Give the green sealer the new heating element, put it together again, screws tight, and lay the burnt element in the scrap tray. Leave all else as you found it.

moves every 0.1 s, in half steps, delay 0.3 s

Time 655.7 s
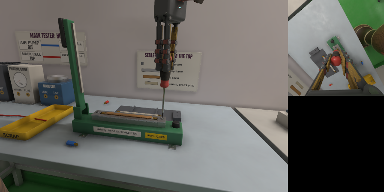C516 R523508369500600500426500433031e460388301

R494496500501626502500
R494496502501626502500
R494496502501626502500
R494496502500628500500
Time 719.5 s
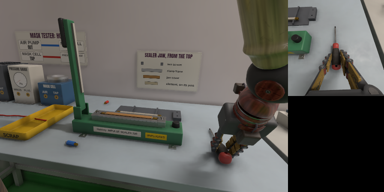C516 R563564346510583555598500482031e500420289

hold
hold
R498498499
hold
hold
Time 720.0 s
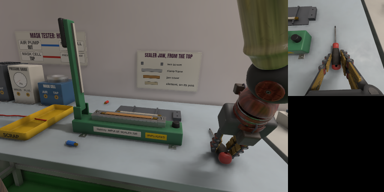C516 R563565346509583554598500483036e501420289

R499492496
R499488496
R498474492499494496477
R494456487497484490500
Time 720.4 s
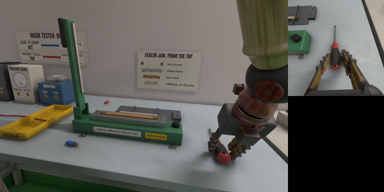C516 R563565346510584554598500483045e500420290

R492440486493462477500
R485438492487436462500
R481446499481416451500
R478454509478408448500
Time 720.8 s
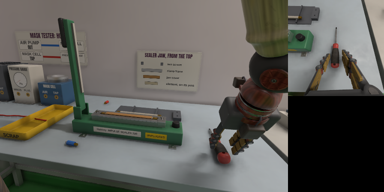C516 R563559345509584553599495490045e498417288

R475462514479406450500
R474468516478406454500
R472472517479404456500
R470474519479402456500
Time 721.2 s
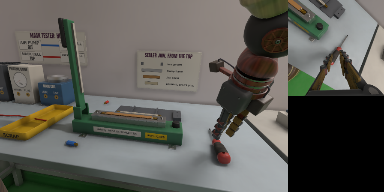C516 R559549346509587548581466548023e490409288

R467476522479402458500
R465480523480400462500
R465482523481400464500
R464486525481400466500
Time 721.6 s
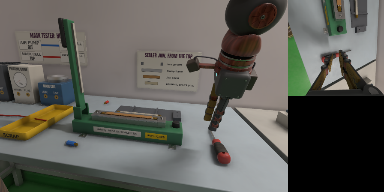C516 R554544349507592539518460590022e483406290

R462488526480398468500
R460490527481398470500
R460490527482398474500
R457492525482396476500
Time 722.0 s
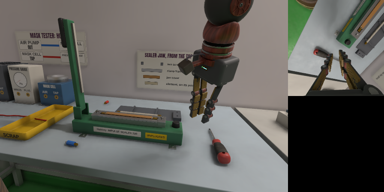C516 R547541355506595531446477581022e477404293

R456494526483396478500
R456496526484396480500
R456498528485396484500
R458500527483396486500
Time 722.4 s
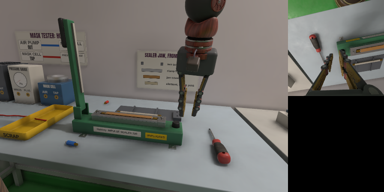C516 R539540360504598522403499524022e473403298

R459502525484396488500
R459502523485396492500
R462504520488396493500
R466506519488396495500
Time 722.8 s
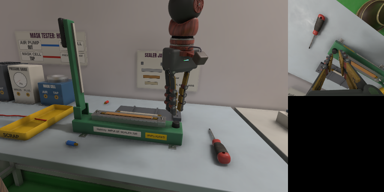C516 R530540366502599512413508451022e470404303

R474510512489410497500
R485510506492436500500
R494508500496464501500
R497504497498484501500
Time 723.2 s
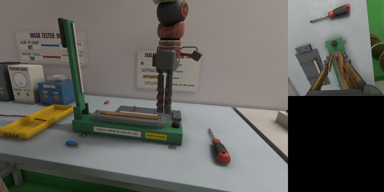C516 R523542371501600503468503405022e468405308

hold
Re505494509
hold
hold
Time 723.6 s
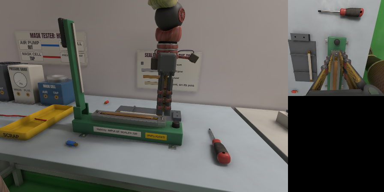C516 R522544371500600500492500400022e469407311

hold
R497506497
R497514497
R495520497
R495516497
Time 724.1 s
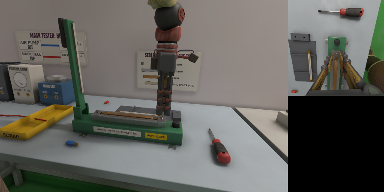C516 R522544371500600500492500400022e469407312

R497510497
R499502496502500499478
R499498498
R498496499500500500500
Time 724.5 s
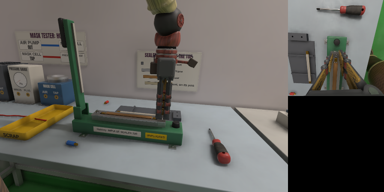C516 R522548371500600500491500400022e470408313

hold
hold
hold
hold
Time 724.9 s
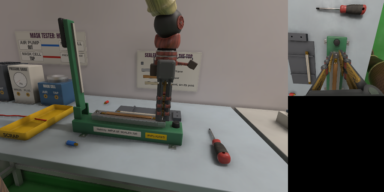C516 R522549371500600500491500400021e470409313

hold
R499496496500506500500
R499496498500538500500
R499496498500572500500
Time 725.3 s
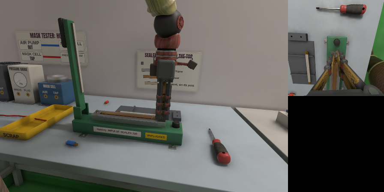C516 R522549371500600500491500400008e470409313

R499496498500594500500
R497496497500596500500
R499496496500566500500
hold
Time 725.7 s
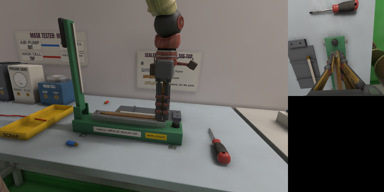C516 R522549371500600500467500406007e470409313

hold
R497496497500500500500
R497496497500492500500
R497496497500454500500
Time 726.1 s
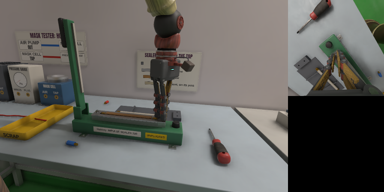C516 R522549371500600500428500430007e470409313

R497496497500410500500
R497496497500386500500
R497496497501380498500
R497496497501380498500
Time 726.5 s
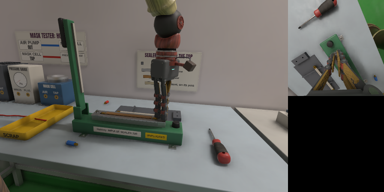C516 R522549371500600500444500417007e470409313

R497494497499390498500
R499492496500428500500
R499490498500470500500
R499490496
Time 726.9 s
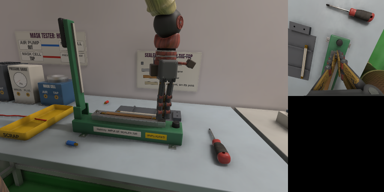C516 R522549371500600500523500403007e470408313

R498492499
hold
hold
hold
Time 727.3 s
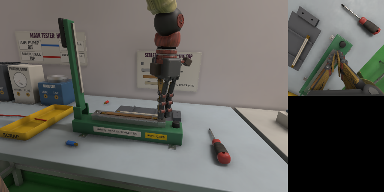C516 R522548371500600500544500410007e470408313

hold
R499488496
R500480500500502500500
R510470520500512500500
R523466543500526500500
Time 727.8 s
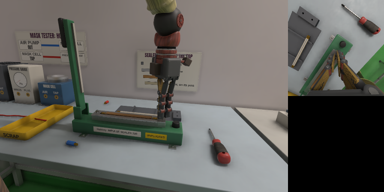C516 R522548371500600500544500410007e470408313

R541478575500538500500
R554500597501546502500
R559526606500546500500
R558542602502544499500
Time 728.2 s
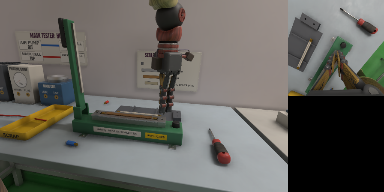C516 R524543375500600500536500407007e470408314

R553556595503542497500
R550560585503540497500
R534552559504530499500
R518538532504520499500
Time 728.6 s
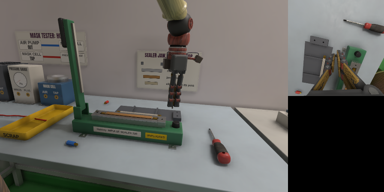C516 R536547396499600498505498400007e479422328

R505516509
R499500498501504498500
hold
hold
